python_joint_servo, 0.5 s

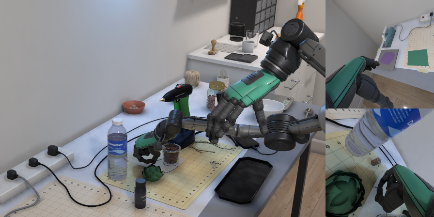R joints 37 49 1 55 21 -57 12, 524 -700 8, -14 -22 -97, 80 -60 2, 0, tips 18 41 107, 19 51 108, 7 45 63, -10 43 56, -22 42 51. L joints 128 11 -79 88 -100 98 -105, 492 -71 412, 0 0 -100, -100 0 0, 96, tips 15 12 123, 21 -106 124, 4 -106 125, -13 -107 122, -28 -104 102. Torso joints 194. Camera 896 776 831, -26 -89 -38, -96 26 3
right.servo_j([0.640, 0.863, 0.017, 0.962, 0.362, -0.995, 0.202])
right.gripper.move(0.000)
right.move_thumb(0.018, 0.041, 0.107)
right.move_index(0.019, 0.051, 0.108)
right.move_middle(0.007, 0.045, 0.063)
right.move_ring(-0.010, 0.043, 0.056)
right.move_little(-0.022, 0.042, 0.051)
left.servo_j([2.231, 0.198, -1.386, 1.528, -1.748, 1.713, -1.839])
left.gripper.move(0.096)
left.move_thumb(0.015, 0.012, 0.123)
left.move_index(0.021, -0.106, 0.124)
left.move_middle(0.004, -0.106, 0.125)
left.move_ring(-0.013, -0.107, 0.122)
left.move_little(-0.028, -0.104, 0.102)
torso.move(0.194)

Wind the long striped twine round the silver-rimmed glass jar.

right.servo_j([0.614, 0.860, 0.026, 0.991, 0.365, -1.011, 0.219])
right.move_thumb(0.018, 0.038, 0.106)
right.move_index(0.019, 0.055, 0.107)
right.move_middle(0.006, 0.045, 0.066)
right.move_ring(-0.010, 0.042, 0.060)
right.move_little(-0.021, 0.041, 0.054)
